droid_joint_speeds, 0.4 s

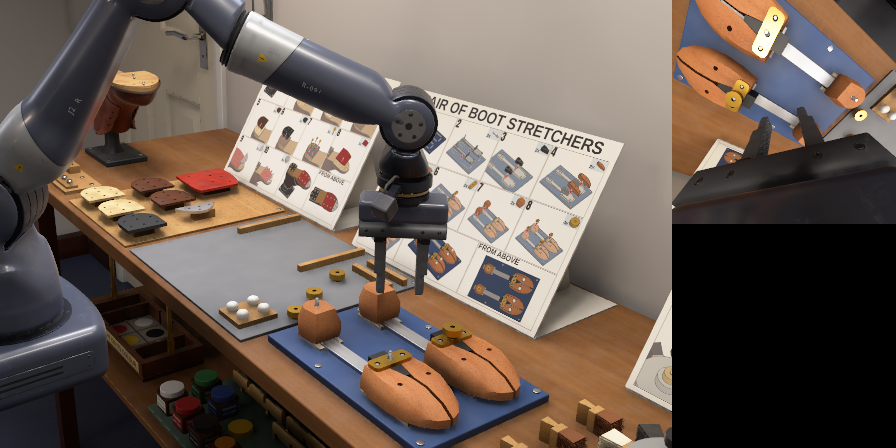R joints 41 44 69 1 66 92, 462 -344 102, 1 1 -100, -73 68 0, 39. Torso joints 456. Base. Camera -248 -1079 577, 59 72 -36, 78 -63 2

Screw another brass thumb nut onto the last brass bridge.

[-0.26, -0.39, 0.67, -0.03, -0.27, -0.97, 0.64, 0.000, 0.000, 0.000, 0.000]
